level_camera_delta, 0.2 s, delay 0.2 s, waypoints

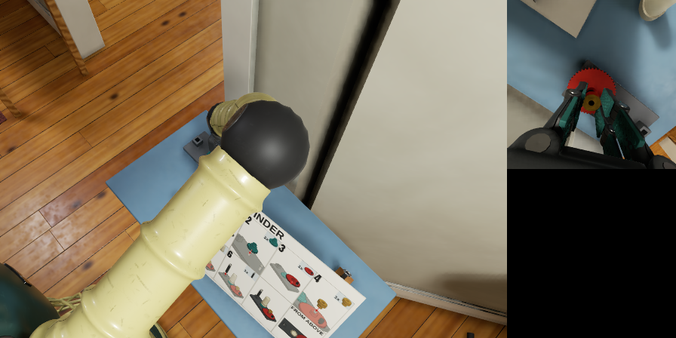R -37 1097 566, 0 100 1, -90 0 43, 24. Camera 1167, 3 89 45, 100 -4 0

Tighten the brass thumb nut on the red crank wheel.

R500499501500601501488
